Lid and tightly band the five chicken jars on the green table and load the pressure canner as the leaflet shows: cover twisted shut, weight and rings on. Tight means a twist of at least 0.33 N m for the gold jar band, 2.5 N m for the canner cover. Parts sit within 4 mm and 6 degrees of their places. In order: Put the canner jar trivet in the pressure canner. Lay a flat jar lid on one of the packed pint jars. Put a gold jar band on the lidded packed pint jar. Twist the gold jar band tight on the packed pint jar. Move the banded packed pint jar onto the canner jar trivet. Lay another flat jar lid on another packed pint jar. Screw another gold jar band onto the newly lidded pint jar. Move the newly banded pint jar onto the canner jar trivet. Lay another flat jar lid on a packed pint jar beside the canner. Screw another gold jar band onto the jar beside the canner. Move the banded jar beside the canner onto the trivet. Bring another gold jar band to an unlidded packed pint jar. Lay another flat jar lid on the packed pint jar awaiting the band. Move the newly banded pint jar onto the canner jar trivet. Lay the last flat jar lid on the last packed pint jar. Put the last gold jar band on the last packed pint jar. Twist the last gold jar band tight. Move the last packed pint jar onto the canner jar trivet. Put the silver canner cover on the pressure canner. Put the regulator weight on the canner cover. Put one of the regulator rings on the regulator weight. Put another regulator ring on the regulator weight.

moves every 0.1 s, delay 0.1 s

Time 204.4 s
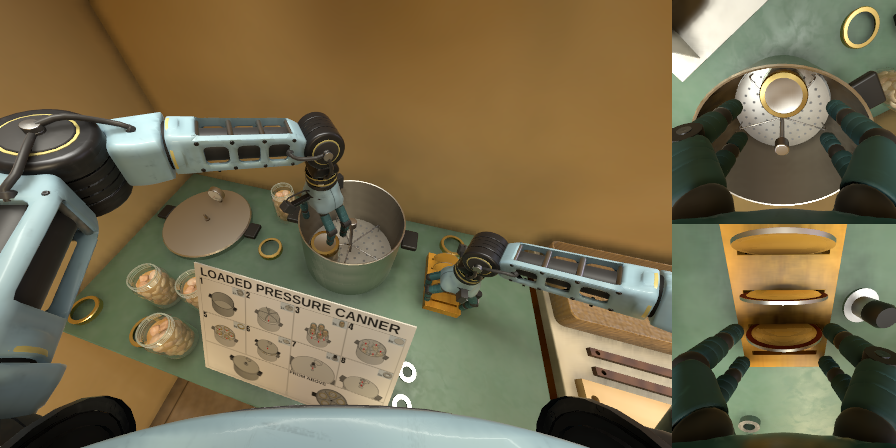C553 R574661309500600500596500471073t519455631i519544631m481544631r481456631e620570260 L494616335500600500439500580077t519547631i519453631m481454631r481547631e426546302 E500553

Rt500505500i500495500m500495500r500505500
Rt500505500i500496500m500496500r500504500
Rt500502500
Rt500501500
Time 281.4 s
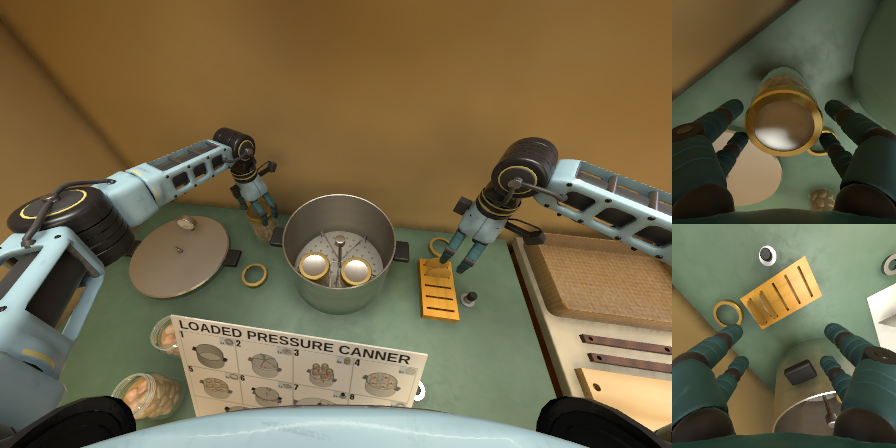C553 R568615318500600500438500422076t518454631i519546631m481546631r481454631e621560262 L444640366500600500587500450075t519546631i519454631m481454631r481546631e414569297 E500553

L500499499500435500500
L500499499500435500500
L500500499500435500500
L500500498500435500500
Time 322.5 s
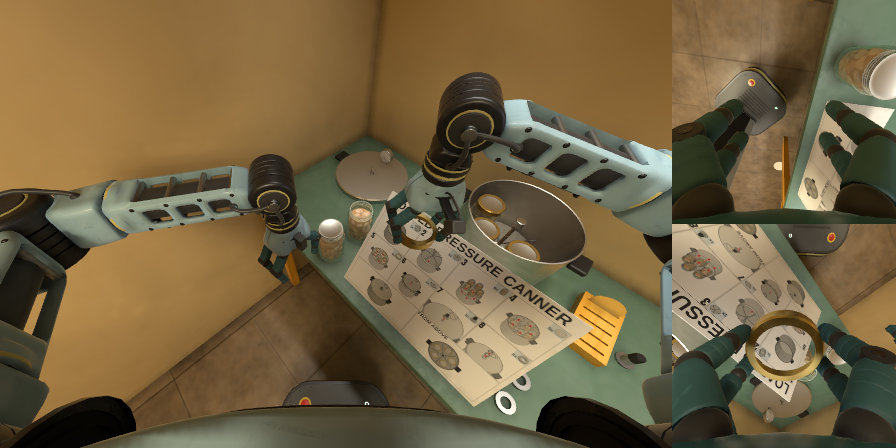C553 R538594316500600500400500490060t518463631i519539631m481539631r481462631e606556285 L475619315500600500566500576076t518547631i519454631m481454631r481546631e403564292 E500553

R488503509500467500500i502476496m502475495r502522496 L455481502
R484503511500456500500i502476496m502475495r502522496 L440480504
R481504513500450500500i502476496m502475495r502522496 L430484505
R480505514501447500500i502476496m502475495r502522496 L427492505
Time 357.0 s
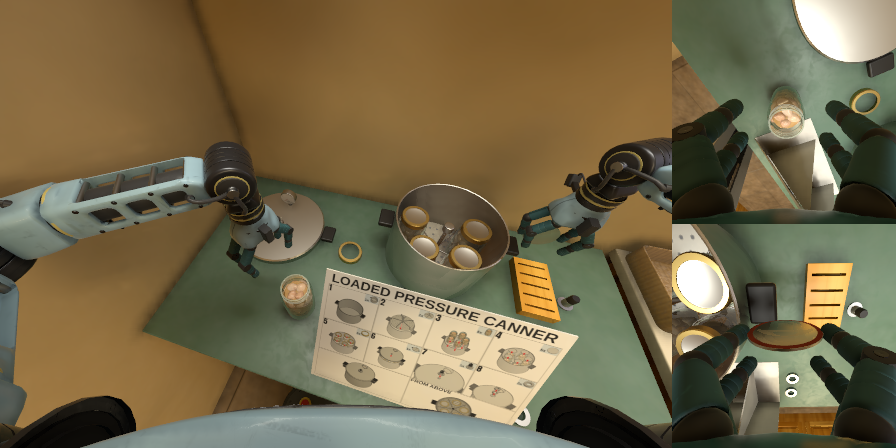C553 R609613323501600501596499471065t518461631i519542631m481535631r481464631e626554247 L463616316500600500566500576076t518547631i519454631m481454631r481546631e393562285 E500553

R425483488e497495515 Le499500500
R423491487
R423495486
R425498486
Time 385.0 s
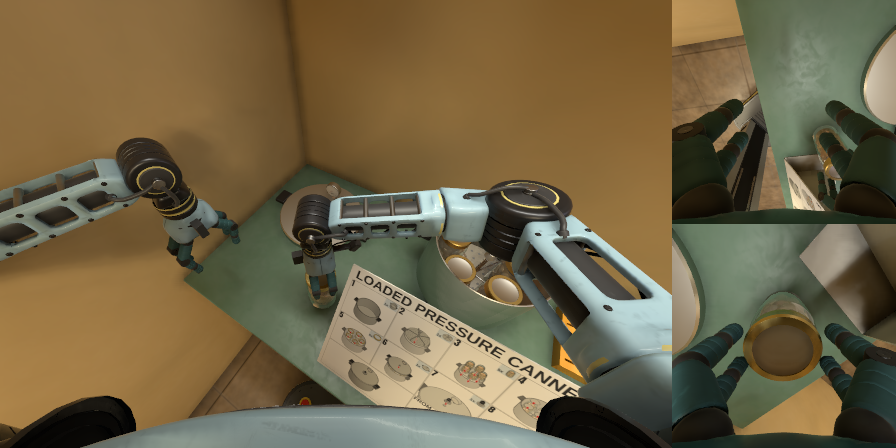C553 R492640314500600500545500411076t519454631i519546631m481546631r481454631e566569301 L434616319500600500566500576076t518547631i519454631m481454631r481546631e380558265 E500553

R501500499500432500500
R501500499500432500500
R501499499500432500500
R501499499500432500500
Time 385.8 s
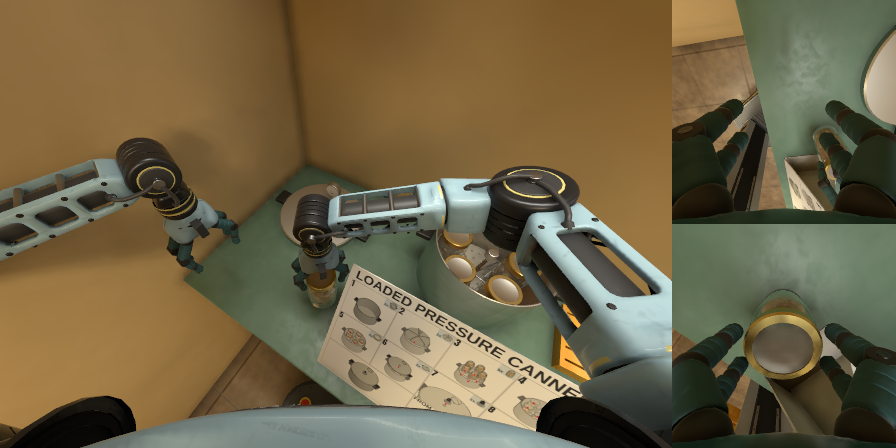C553 R492640314501600500591499542076t519454631i519546631m481546631r481454631e565564302 L434616319500600500566500576076t518547631i519454631m481454631r481546631e380558265 E500553

R501499500500434500500t500499499i500499500m500499500r500501500
R501499500500443500500t500503499i500492500m500493500r500507500
R501499499500456500500t500504500i500495500m500495500r500505500
R501500499500473500500t500508500i500494500m500493500r500507500
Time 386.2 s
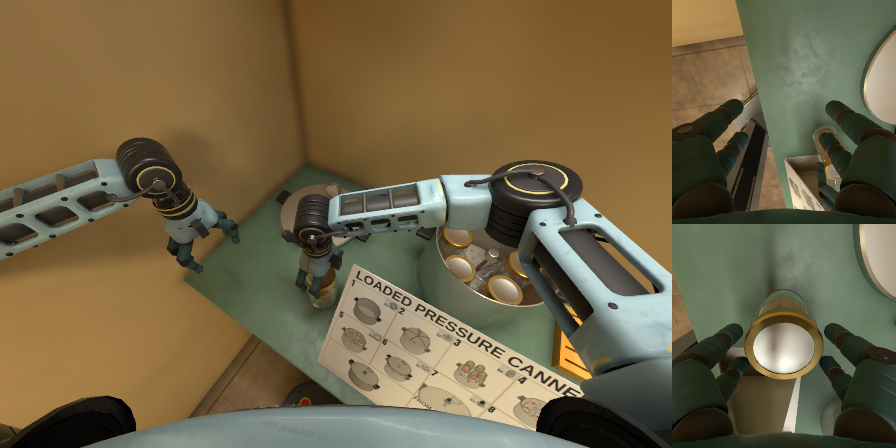C553 R492640314500600500538500593071t519455631i519542631m481543631r481457631e564563302 L434616319500600500566500576076t518547631i519454631m481454631r481546631e380558265 E500553

Rt500510500i500487499m500487499r500513499
Rt500518498i500472496m500473496r500527496
Rt500525495i500460489m500462489r500538489
hold
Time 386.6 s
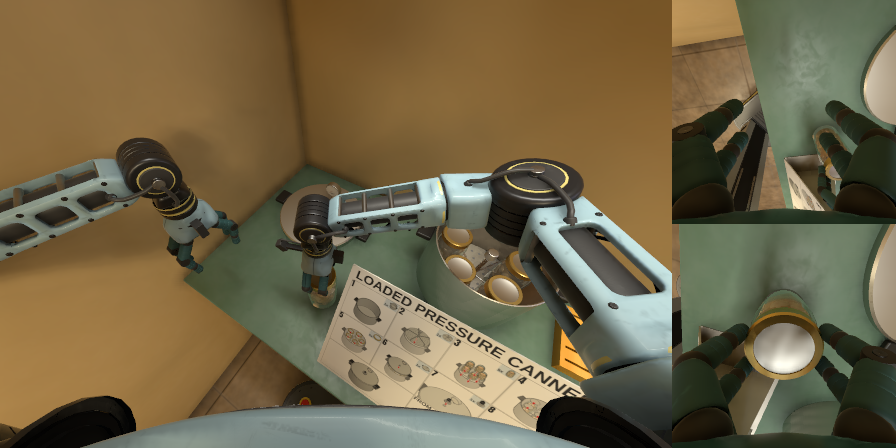C553 R492640314500600500522500598061t520462631i519539631m481537631r481462631e564563302 L434616319500600500566500576076t518547631i519454631m481454631r481546631e380558265 E500553

R500499498500502500500t499524495
R500501498500511500500
R500503499500524500500e498500500
R501503499500541501500
R501503499500556501500
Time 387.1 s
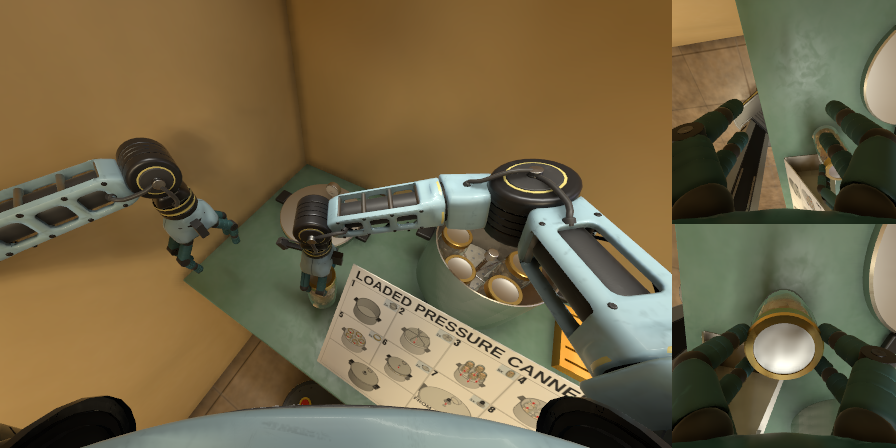C553 R492640314500600500538500593061t519462631i519539631m481537631r481463631e564562303 L434616319500600500566500576076t518547631i519454631m481454631r481546631e380558265 E500553

R501503499500565500500
R501504499500568500500
R501505500500569500500
R501507500500569500500
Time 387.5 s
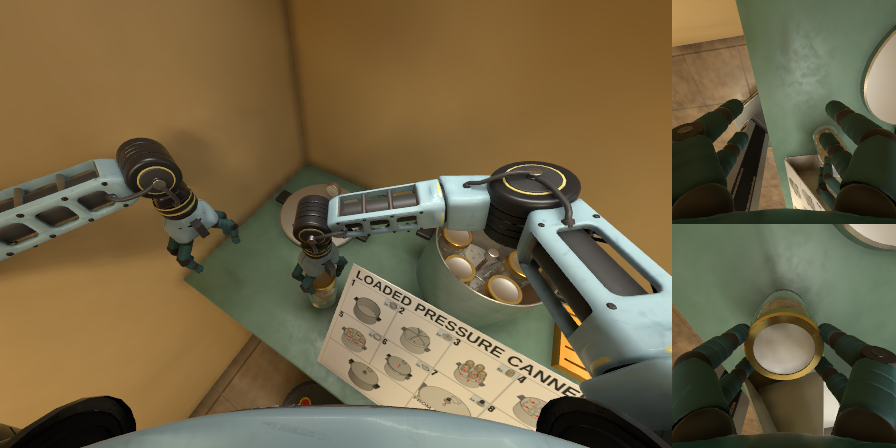C553 R492640314500600500591500542061t519462631i519539631m481537631r481463631e564564302 L434616319500600500566500576076t518547631i519454631m481454631r481546631e380558265 E500553

R502508500500570500500
R502510500500570500500
R502511500500570500500
R502511500500569500500
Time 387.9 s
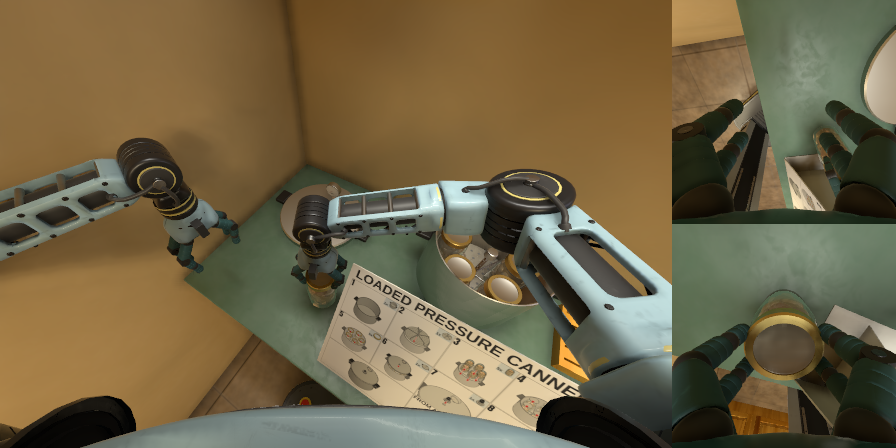C552 R491641315500600500588500452061t519462631i519538631m481537631r481463631e565567302 L434616319500600500566500576076t518547631i519454631m481454631r481546631e380559266 E500553

R503511499500569500500
R503511499500567500500
R503511499500558500500
R503511499500546500500
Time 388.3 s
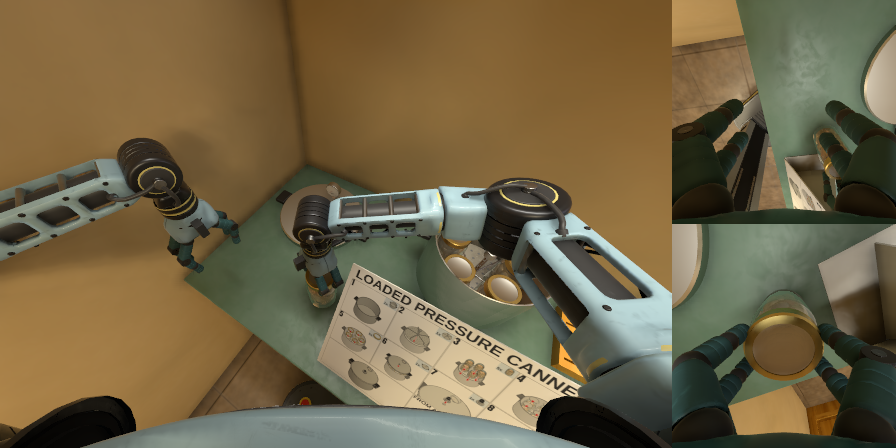C552 R491641315500600500529500404061t519462630i519538631m481537631r481463631e565570301 L434616319500600500566500576076t518547631i519454631m481454631r481546631e380559266 E500553

R503510499500529500500
hold
hold
hold
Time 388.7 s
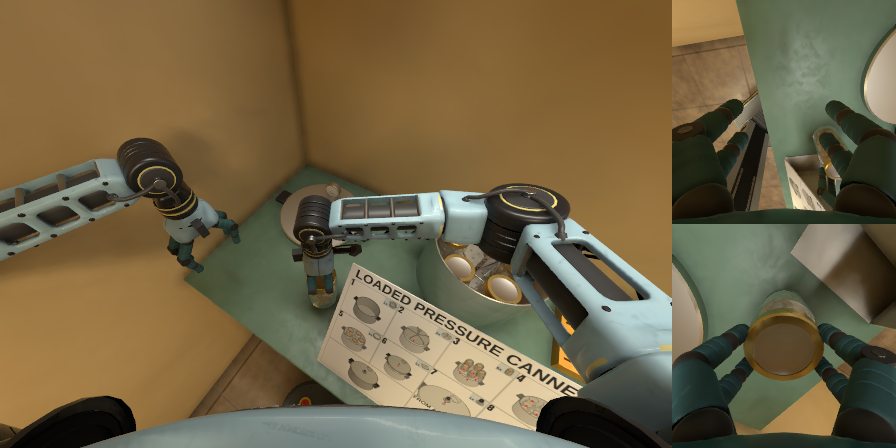C552 R491641315499600500506500400061t519462630i519538631m481537631r481463631e565571301 L434616320500600500566500576076t518547631i519454631m481454631r481546631e380559266 E500553

hold
R502506500
R502501500
R502493500
R502484500
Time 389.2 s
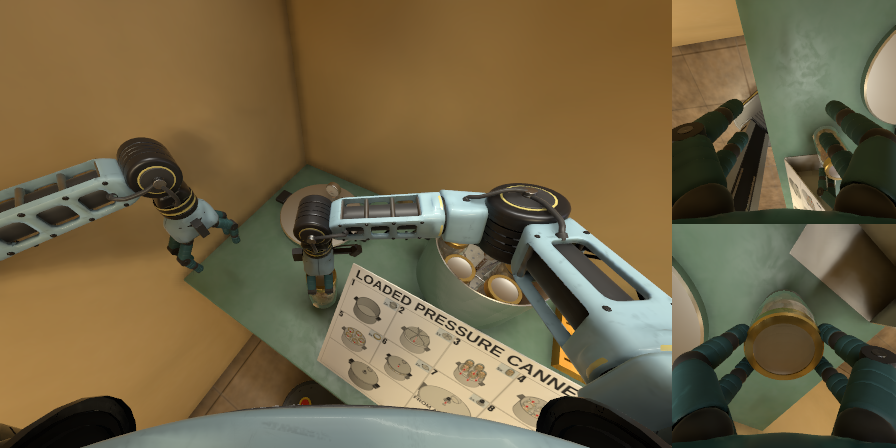C553 R492640314500600500506500400061t519462630i519538631m481537631r481463631e566571301 L434616319500600500566500576076t518547631i519454631m481454631r481546631e380558265 E500553

R501471499
R501459498
R503443498500501500500
R505432500500503500500
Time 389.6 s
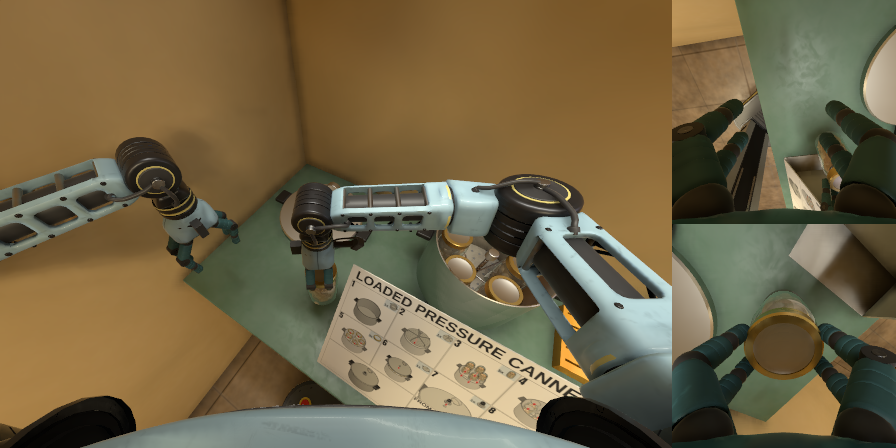C553 R492629314500600500504500400061t519462630i519538631m481537631r481463631e567566301 L434615319500600500566500576076t518547631i519454631m481454631r481546631e380558265 E500553

R509423502500505500500
R513419502500507499500
R517417503500508499500
R518416503500509499500
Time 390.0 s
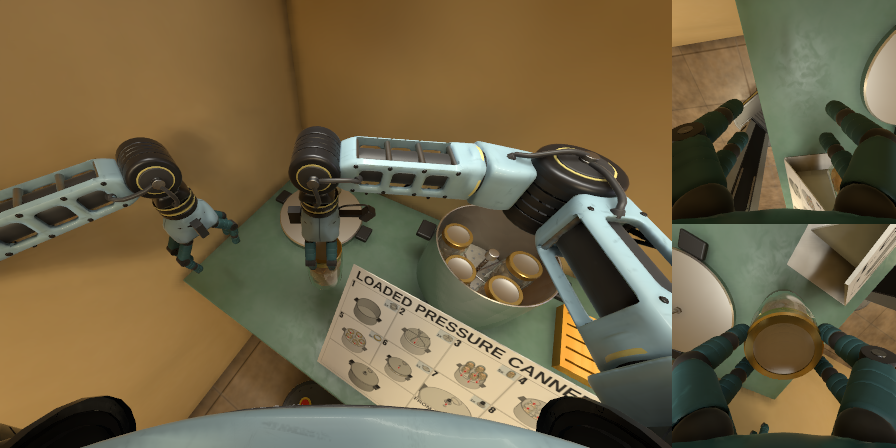C553 R496599315500600500496500400061t519462630i519538631m481537631r481463631e571554302 L434616319500600500566500576076t518547631i519454631m481454631r481546631e380558265 E500553

R519416503500509500500e509452495
R520418503499510500500e511444490
R527429505500514500500e517447486
R538443508500520500500e526455481
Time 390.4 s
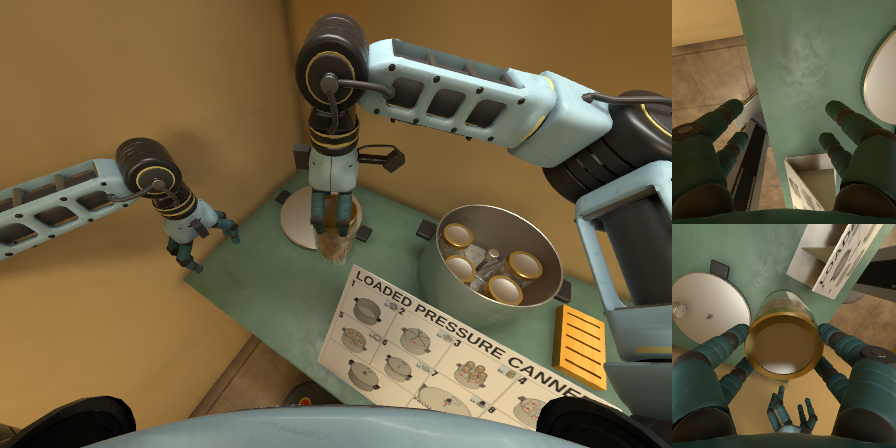C553 R504573317500600500482500402061t519462630i519538631m481537631r481463631e576537299 L434616319501600500566500576076t518547631i519454631m481454631r481546631e380558265 E500553

R553467512500528500500e540471478
R567488515500535500500e550488476
R576504518500540500500e554502475
R580511519499542500500e553511473
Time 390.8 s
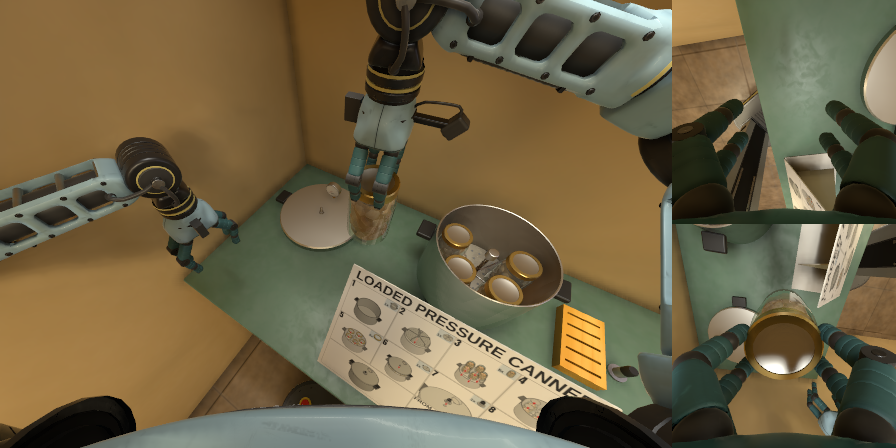C553 R523569322499600501449500414061t519462630i519538631m481537631r481463631e592531291 L434616319501600500566500576076t518547631i519454631m481454631r481546631e380558265 E500553

R580514519499543499500e549512470
R580515518499543499500
R580515518500543499500
R580515518500543499500
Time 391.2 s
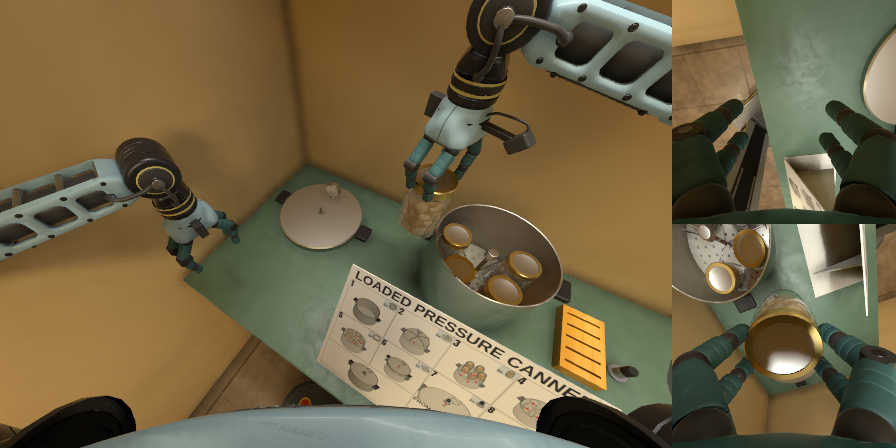C553 R550574328499600500414499450061t519462630i519538631m481537631r481463631e607536280 L434615319500600500566500576076t518547631i519454631m481454631r481546631e379558265 E500553

R581516519500543499500
R581516519500543499500
R580516519500543499500
R579515518500543499500
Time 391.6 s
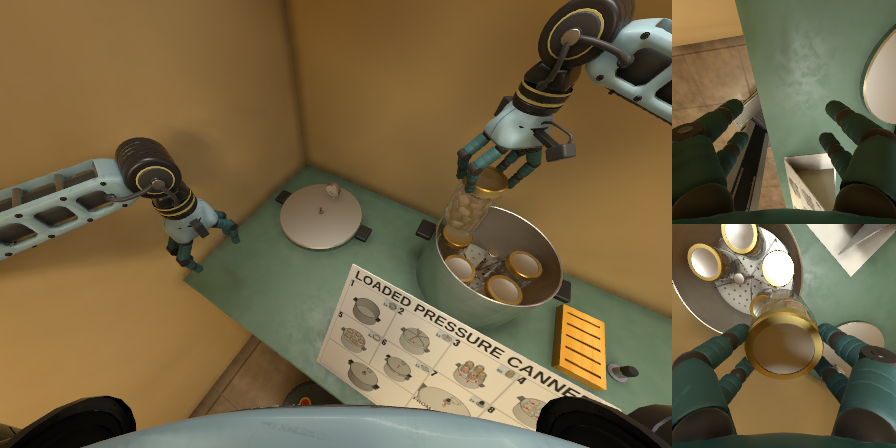C553 R580582336499600500400499505061t519462630i519538631m481537631r481463631e616541271 L434615319500600500566500576076t518547631i519454631m481454631r481546631e379558265 E500553

R577514517500542499500
R573513516500539498500
R559511513500532498500e502503496
R542507509501523498500
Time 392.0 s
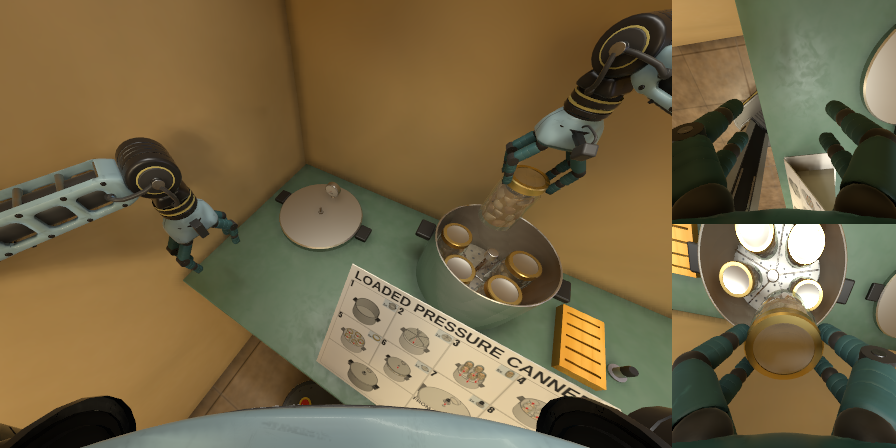C553 R602586341499600499410500543061t519462630i519538631m481537631r481463631e618544268 L434615319500600500566500576076t518547631i519454631m481454631r481546631e379558265 E500553

R523502504501513499500
hold
hold
hold
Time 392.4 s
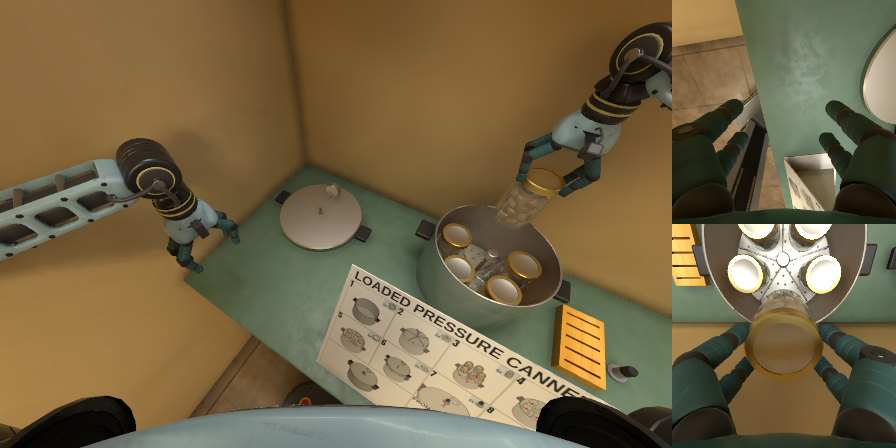C553 R608588343499600500415500553061t519462630i519538631m481537631r481463631e619544267 L434616319500600500566500576076t518547631i519454631m481454631r481546631e379558265 E500553

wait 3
R498496499
R497496498
hold
hold
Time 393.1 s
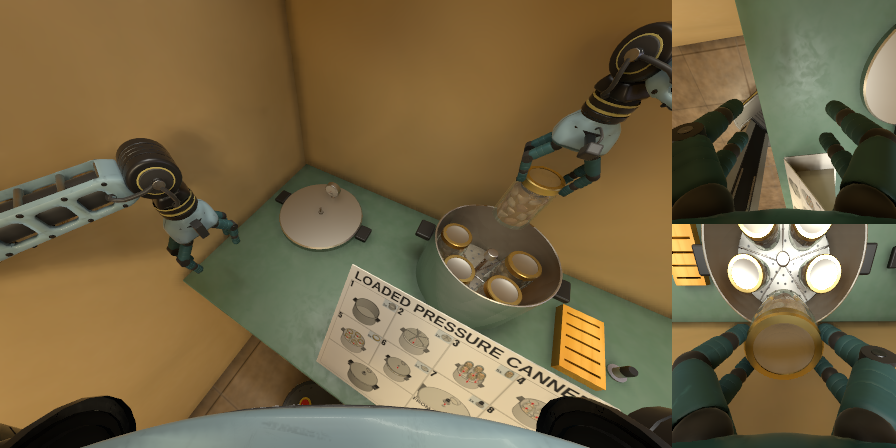C553 R607588343500600500415500553061t519462630i519538631m481537631r481463631e619544267 L434616319500600500566500576076t518547631i519454631m481454631r481546631e379558265 E500553

hold
R499502499
R499510499
R498524499
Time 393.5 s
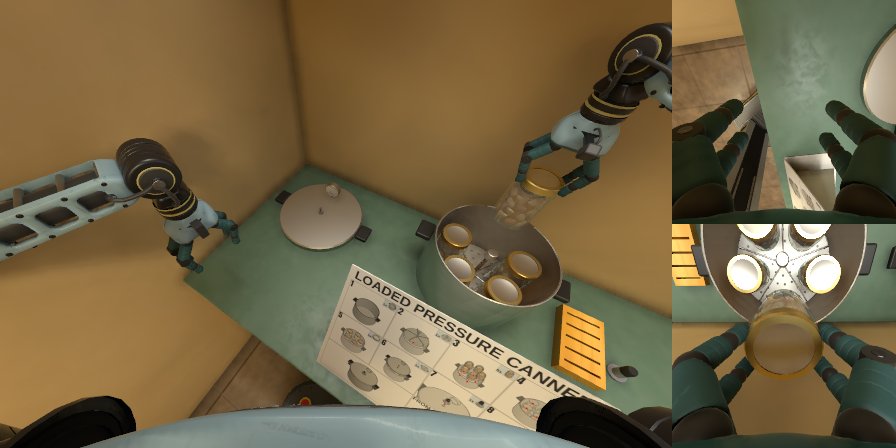C553 R607589343500600500415500553061t519462630i519538631m481537631r481463631e619545267 L434616319500600500566500576076t518547631i519454631m481454631r481546631e379558265 E500553

R498538499
R499550499
R499558498
R499562498
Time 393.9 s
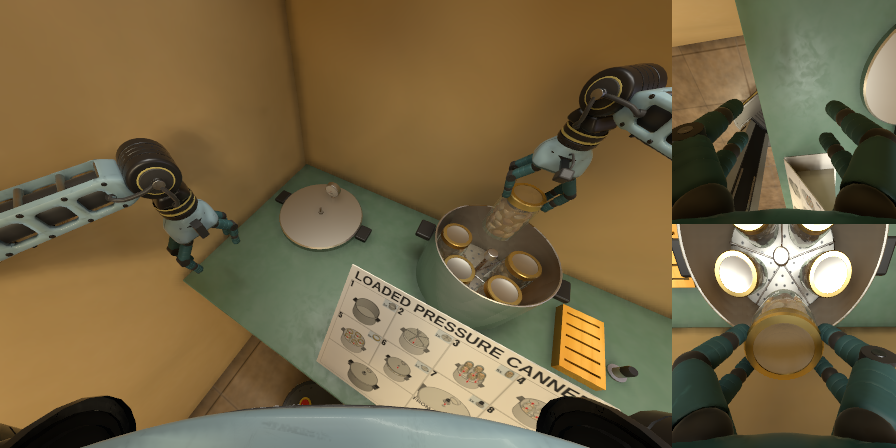C553 R607606343500600500415500553061t519462630i519538631m481537631r481463631e619549267 L434616319500600500566500576076t518547631i519454631m481454631r481546631e379558265 E500553

R499562498e498515505
R499558498e496513507
R499552498e495512508
R499540498
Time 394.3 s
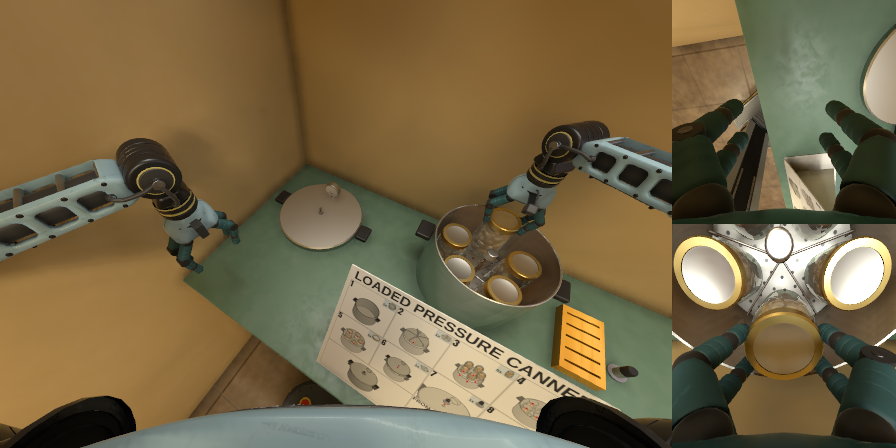C553 R607627343500600499415500553061t519462630i519538631m481537631r481463631e618554269 L434616319500600500566500576076t518547631i519454631m481454631r481546631e379558265 E500553

R499528498
R499516498
R499510498t500518498i500471494m500472494r500528494
Rt500506499i500490499m500490499r500510499
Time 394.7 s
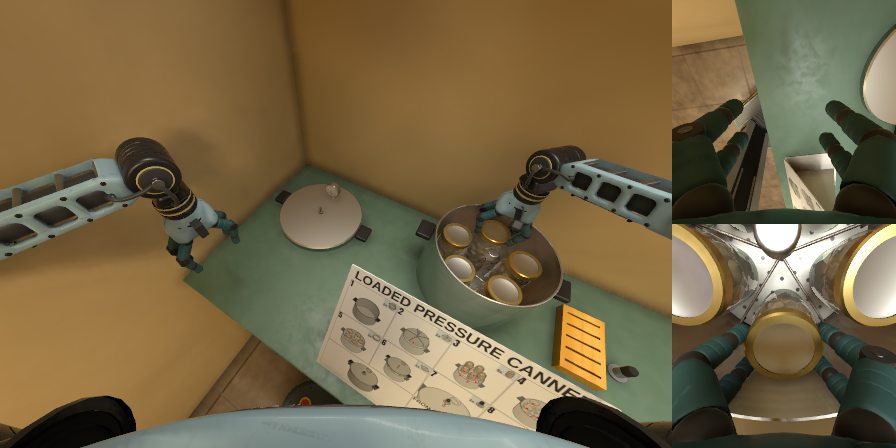C553 R607636343500600500415500553061t519462630i519538631m481537631r481463631e617557270 L434615319500600500566500576076t518547631i519454631m481454631r481546631e379558265 E500553

Rt500499500i500501500m500501500r500499500
Rt500497500i500503500m500503500r500497500
Rt500495500i500505500m500505500r500496500
Rt499494500i500507500m500508500r500493500
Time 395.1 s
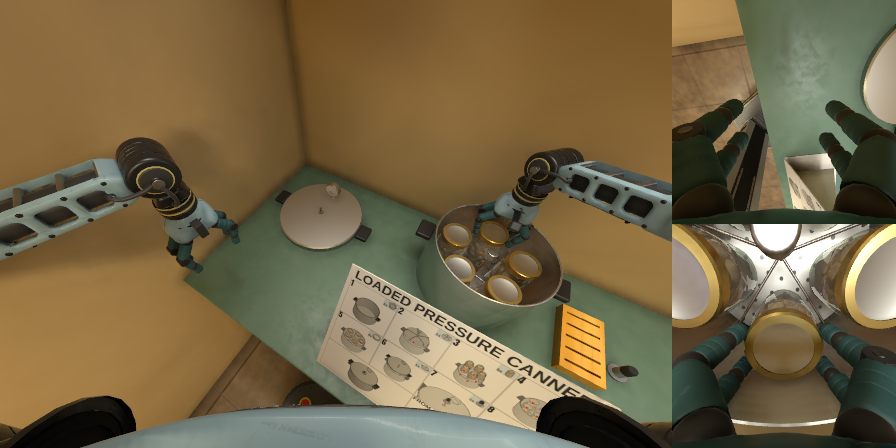C553 R607636343500600500415500553068t519458631i519542631m481540631r481459631e617557271 L434615319500600500566500576076t518547631i519454631m481454631r481546631e379558265 E500553

Ri500505500
Rt499498500i500502500m500504500r500497500
R500500499m500501500
hold
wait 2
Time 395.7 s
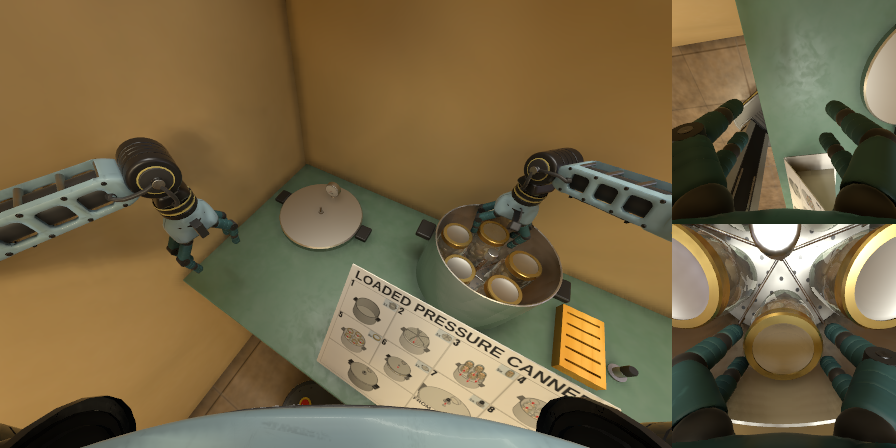C553 R607636343500600500415500553076t518454631i519546631m481546631r481454631e617557271 L434615319500600500566500576076t518547631i519454631m481454631r481546631e379558265 E500553

hold
hold
R500499499
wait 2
R500491499 L498504505t500497500i500503500m500503500r500496500
R499480499t500502500i500499500m500498500r500502500 L496509512
R495466499500497500500t500506500i500492500m500492500r500508500 L493520524i500502500r500497500
R487456498500491500500t500502500i500499500m500499500r500501500 L491530533t500497500i500503500m500504500r500497500
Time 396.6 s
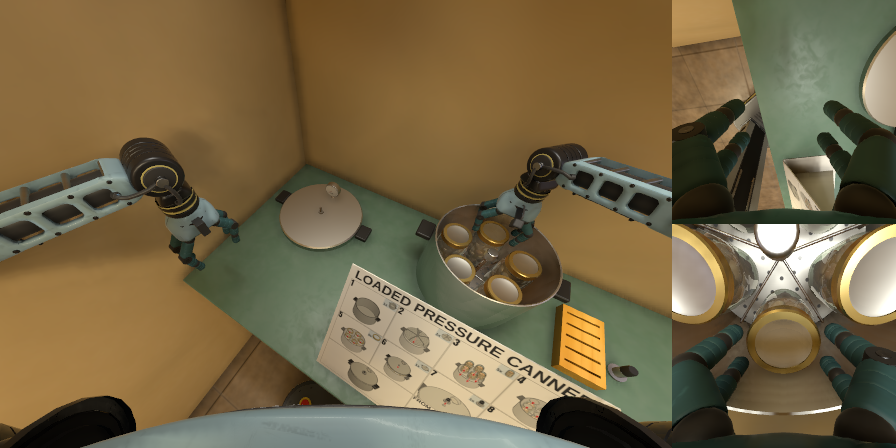C553 R606629343500600500414500552069t518457631i519543631m481542631r481458631e618555270 L432620325500600499566500576071t518544631i519456631m481457631r481542631e380560267 E500553

R471458497500480500500i500499500m500499500r500501500 L490539537t500499500i500501500m500501500r500501500
R454466497500469500500 L490541536r500501500
R439479495500458500500 L492536529m500499500
R429487495499451500500e487494519 L494526520
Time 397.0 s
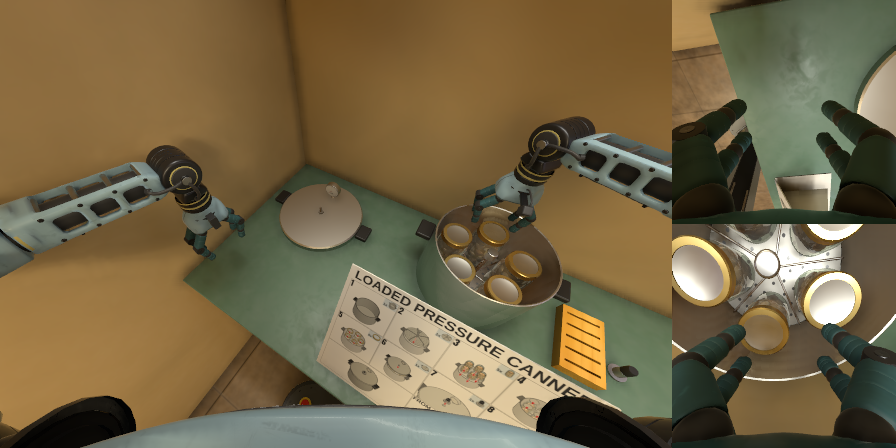C553 R591618342500600501401500516071t518456631i519543631m481543631r481457631e618552270 L430633336500600499566501576069t518543631i519457631m481458631r481543631e386565274 E500553

R425493494499448500500e483494524 L496514510
R423496494499447500500e477495530 L498506503
R423500493500447500500
R424505493500447501500
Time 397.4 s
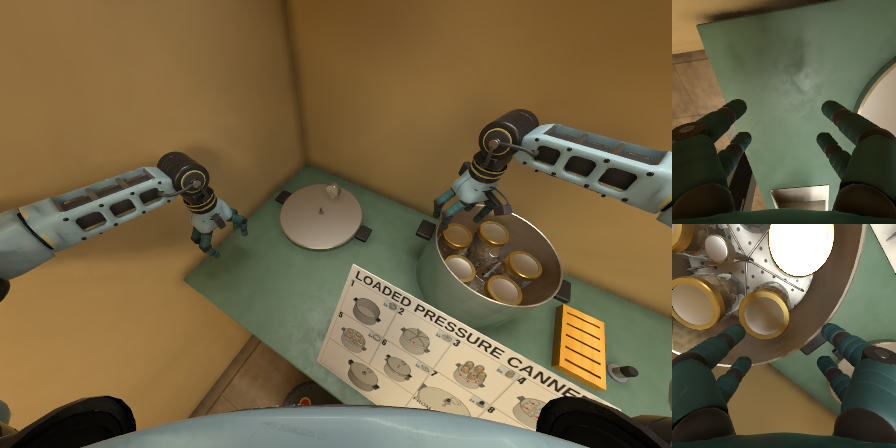C553 R568617341501600500408501461071t518456631i519543631m481543631r481457631e611551279 L429636338500600500566500576069t518543631i519457631m481458631r481543631e387566276 E500553

R425513494500448501500
R427520495500449501500
R428527494500454501500
R428530494500460501500
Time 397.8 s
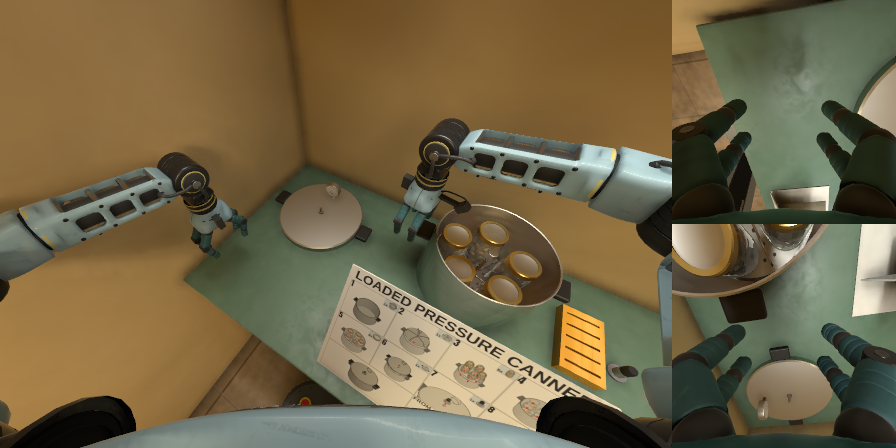C553 R539625340501600500452500412071t518456631i519543631m481543631r481457631e599553290 L429636338500600500566500576069t518543631i519457631m481458631r481543631e387566275 E500553

R429532494500472501500e447516528
R429533494500483501500e442516525
R429533494501492501500
R429533494
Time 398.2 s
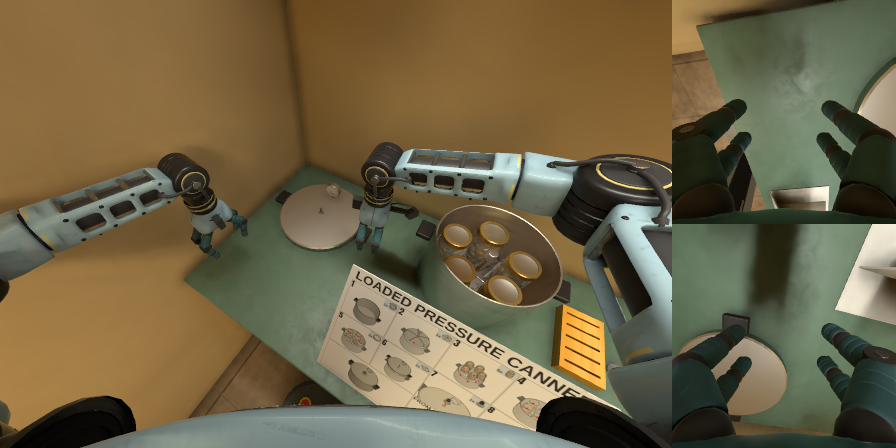C553 R514636338501600499472499404071t518456631i519543631m481543631r481457631e580559300 L429636338500600500566500576069t518543631i519457631m481458631r481543631e387566275 E500553

R432531495
R437529495
R450523496 L501499499
R465516496
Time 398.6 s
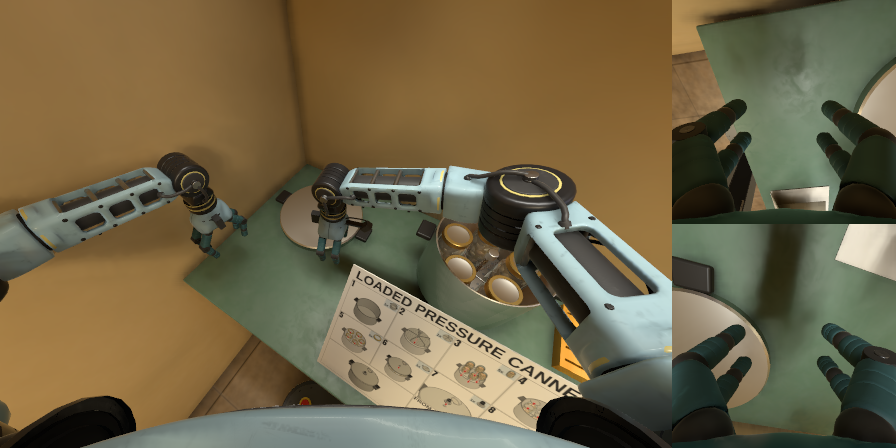C553 R494645337501600499472499404071t518456631i519543631m481543631r481457631e559566302 L429636338500600500566500576069t518543631i519457631m481458631r481543631e387566275 E500553

R481509498
hold
hold
hold
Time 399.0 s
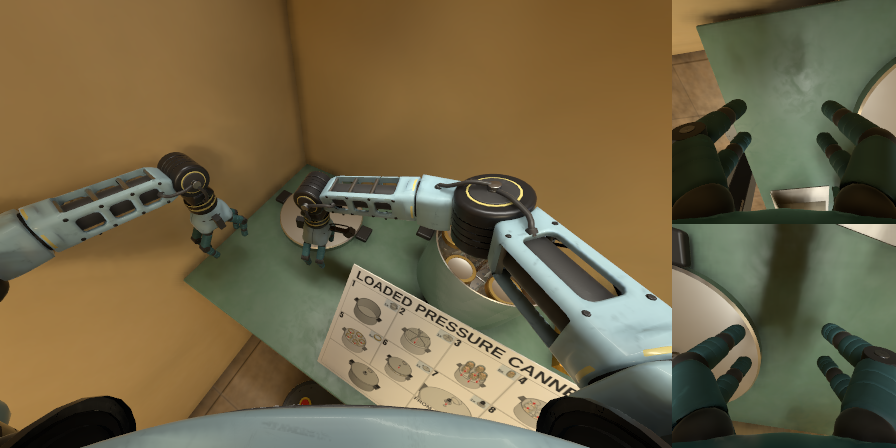C553 R490647337500600500472500404071t518456631i519543631m481543631r481457631e554568301 L429636338500600500566500576069t518543631i519457631m481458631r481543631e387566275 E500553

hold
R501499499500500500500
B501500499
B507498492
B518496478
B529493464
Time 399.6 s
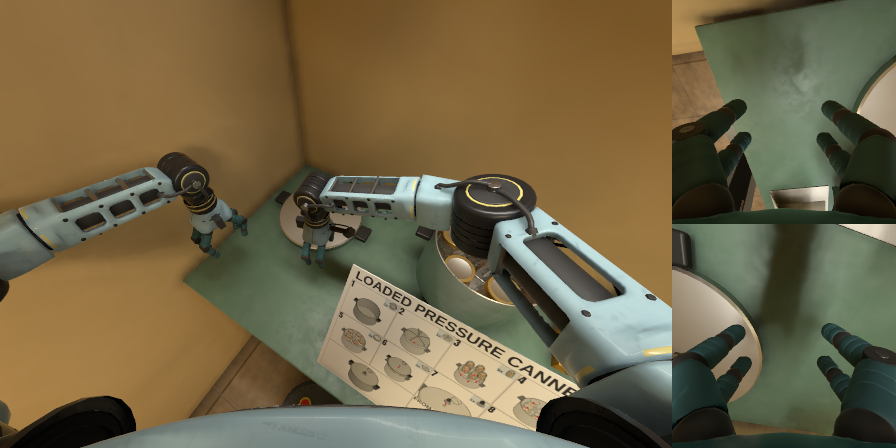C552 R491647338500600501472501404071t518456631i519543631m481543631r481457631e555568303 L430635339501600501566499576069t518543631i519457631m481458631r481543631e388566278 E500553

B538490453
B542488448
R502500500 B541489449
B536491456
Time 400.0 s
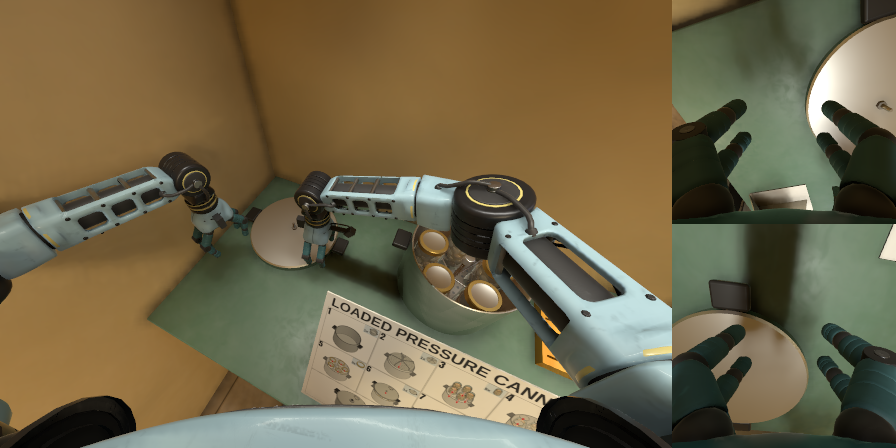C553 R490648336500600499472499404071t518456631i519543631m481543631r481457631e554568300 L430636338500600499566500576069t518543631i519457631m481458631r481543631e387566274 E500553

B527493467
B515496481
hold
hold
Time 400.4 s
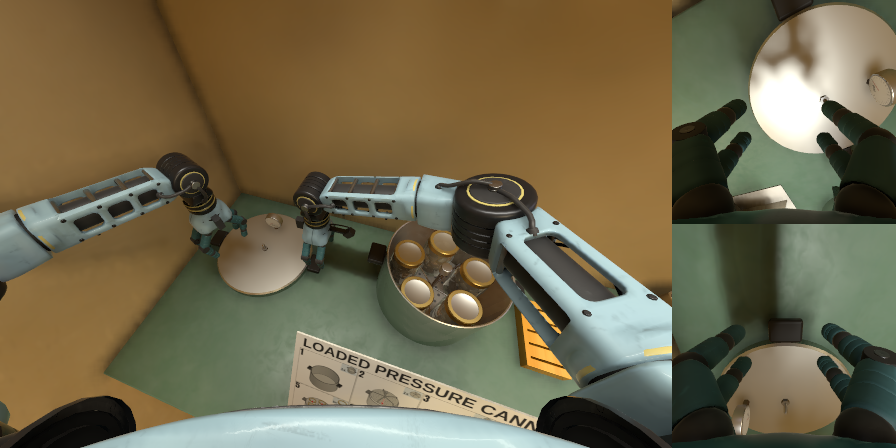C553 R490647336500600500472500404071t518456631i519543631m481543631r481457631e554568300 L429636337500600500566500576069t518543631i519457631m481458631r481543631e386566273 E500553

hold
hold
hold
hold
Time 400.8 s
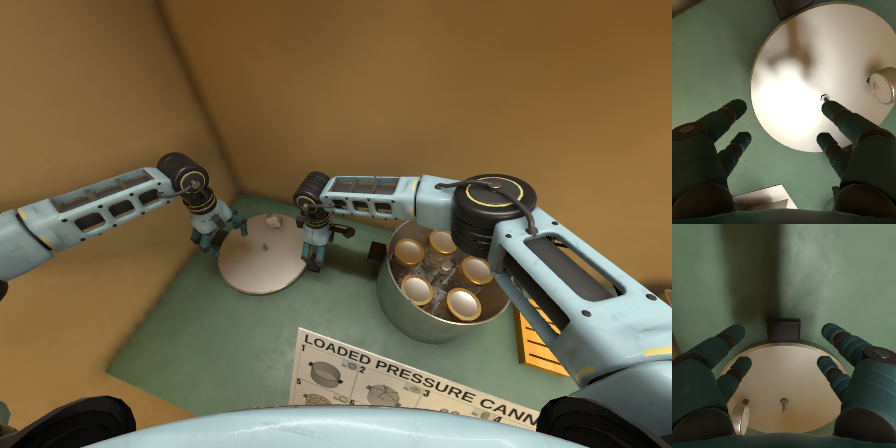C553 R490647337500600500472500404071t518456631i519543631m481543631r481457631e554568301 L429636338500600500566500576069t518543631i519457631m481458631r481543631e388566276 E500553

hold
hold
R501504498 L499503504500499500500
R501509498 L497509512500497500500
